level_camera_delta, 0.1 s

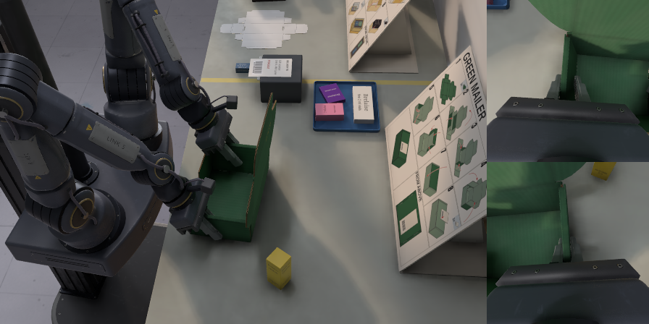R -124 1018 709, 49 86 -10, -20 0 -98, 9. L -77 997 911, 51 85 -11, -21 0 -98, 25. Base. Camera 1039, -5 74 67, 100 6 0

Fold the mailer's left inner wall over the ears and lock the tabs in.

R503503498499500497498 L501505508500500499484 B500500500
